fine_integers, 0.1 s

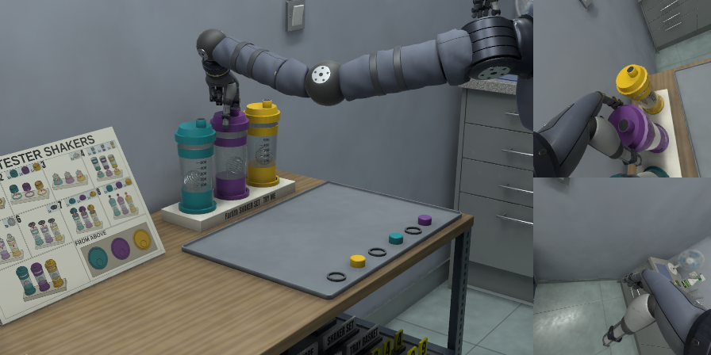R 588 -31 449, 0 0 -100, 100 0 0, 96, tips 15 -12 123, 21 106 124, 4 106 125, -13 107 122, -28 104 102. L 544 655 229, -1 0 -100, -93 37 0, 96, tips 16 9 124, 24 -102 125, 6 -105 125, -10 -42 56, -22 -42 51. Base. Camera -1439 1007 738, 93 -21 -31, -22 -98 0
58822,-3062,44924,22214,22210,-6,9600,1495,-1205,12306,2111,10565,12424,395,10632,12532,-1254,10668,12163,-2815,10435,10223,54416,65548,22927,17574,-25970,-26,9600,1625,946,12368,2358,-10209,12550,550,-10466,12542,-980,-4247,5629,-2201,-4157,5140,0,0,0

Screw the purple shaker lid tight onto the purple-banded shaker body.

58848,-3091,44896,22216,22214,-6,9600,1492,-1200,12307,2113,10562,12425,393,10631,12533,-1256,10666,12164,-2816,10434,10224,54439,65566,23796,20811,-23451,-14,9600,1523,1180,12293,2371,-10541,12432,649,-10621,12539,-980,-4047,6329,-2101,-3957,5740,-2,6,4
